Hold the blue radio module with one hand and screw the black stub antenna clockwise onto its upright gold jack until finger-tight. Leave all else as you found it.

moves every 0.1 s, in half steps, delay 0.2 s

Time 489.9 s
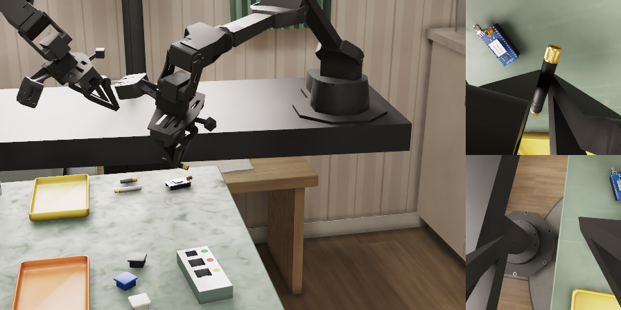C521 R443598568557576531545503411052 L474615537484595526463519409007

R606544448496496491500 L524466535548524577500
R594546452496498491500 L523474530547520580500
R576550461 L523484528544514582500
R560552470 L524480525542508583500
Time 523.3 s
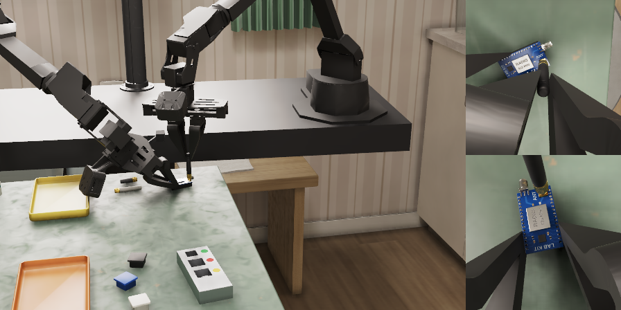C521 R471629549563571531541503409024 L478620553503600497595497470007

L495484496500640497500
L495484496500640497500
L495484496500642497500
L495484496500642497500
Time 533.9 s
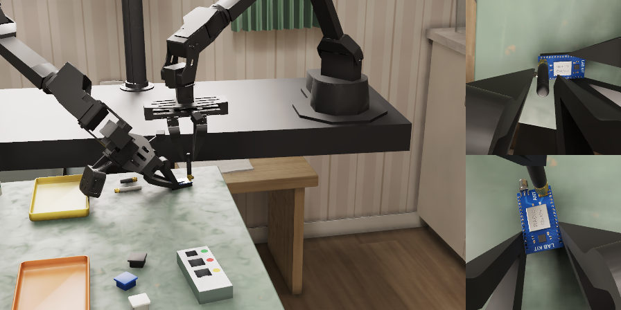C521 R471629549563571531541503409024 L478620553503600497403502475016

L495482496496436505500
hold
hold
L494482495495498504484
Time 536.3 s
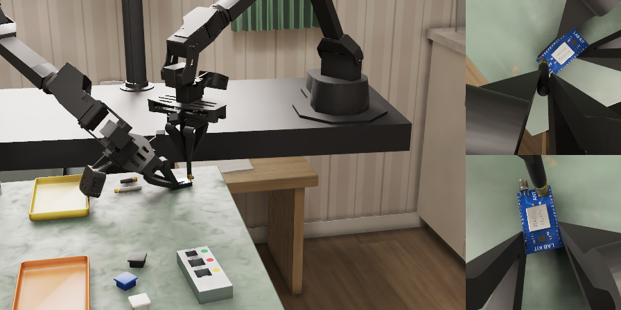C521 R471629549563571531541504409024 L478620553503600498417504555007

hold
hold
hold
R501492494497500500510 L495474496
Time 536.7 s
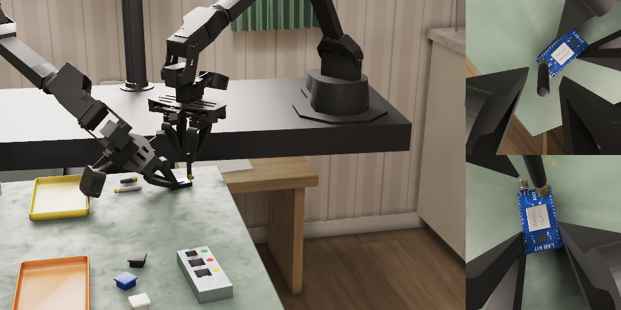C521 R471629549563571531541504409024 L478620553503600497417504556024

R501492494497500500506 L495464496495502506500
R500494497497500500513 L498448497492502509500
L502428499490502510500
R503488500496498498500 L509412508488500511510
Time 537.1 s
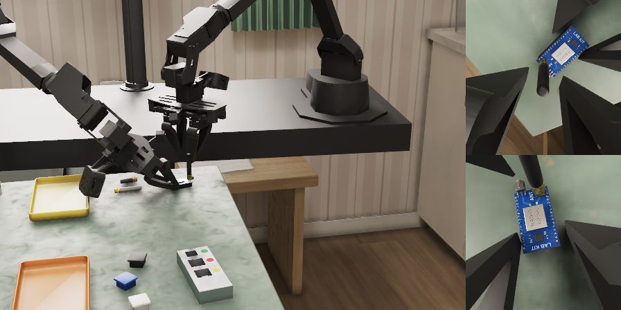C521 R471629549563571531540504409032 L478620553503600497417504556024

R502476503495496496500 L521406524488500511500
R501462502 L537408542492500509520
R498450497494498495500 L549410556
R491432494494500495500 L549420556493500508504
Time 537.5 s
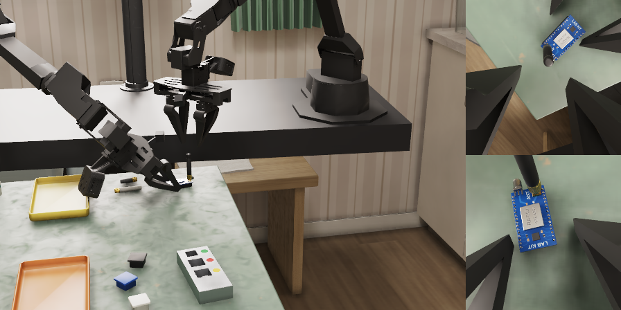C521 R471629548564571530539504408045 L480611556500600494417503556044

R482414489494502492500 L542432549
R468394481494506492500 L528448534
R448384477494510492500
R438388477495510494500
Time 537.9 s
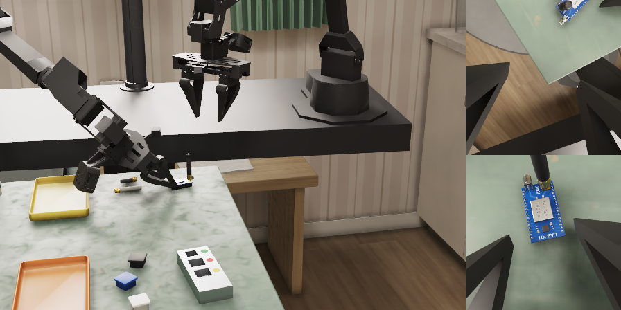C521 R468626549563572530540504408046 L488602564499600493417503556050

R443400480495510494500
R461420484
R480438493
R495450496495502494500
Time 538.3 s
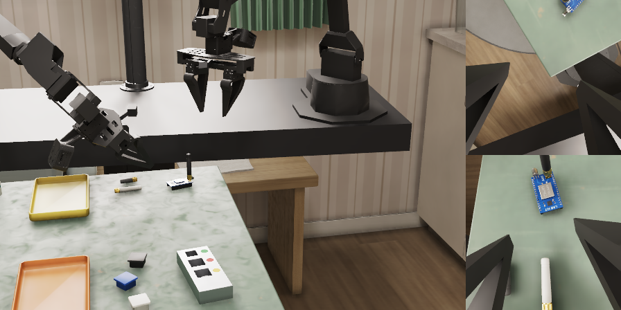C521 R458616546564572527535504406046 L490601565499600493417503556050

hold
hold
hold
hold
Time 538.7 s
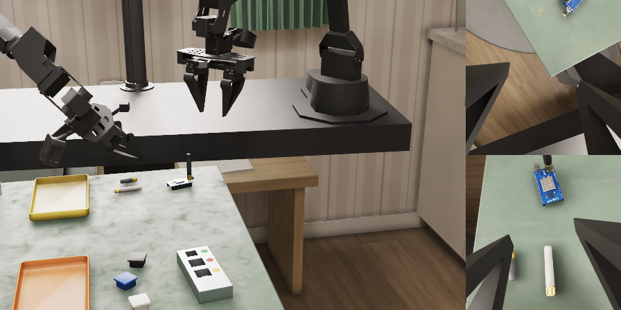C521 R456615546564572527534504406046 L490601565499600493417503556050

hold
hold
hold
hold
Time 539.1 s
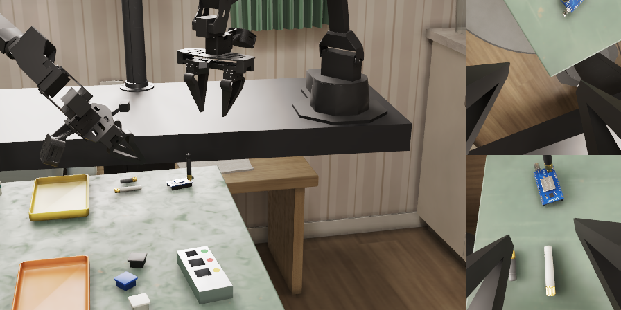C521 R456615546564572527534504406046 L490601565499600493417503556050

hold
hold
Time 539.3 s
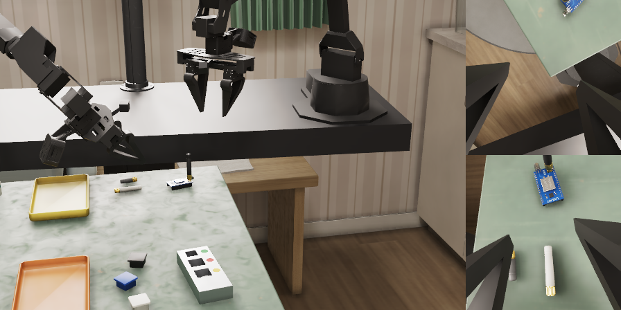C521 R456615546564572527534504406046 L490601565499600493417503556050

hold
hold
hold
hold
hold
hold
hold
hold
hold
hold
hold
hold
hold
hold
hold
hold
hold
hold
hold
hold
hold
hold
hold
hold
hold
hold
hold
hold
hold
hold
hold
hold
hold
hold
hold
hold
hold
hold
hold
hold
hold
hold
hold
hold
hold
hold
hold
L497478500
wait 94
done
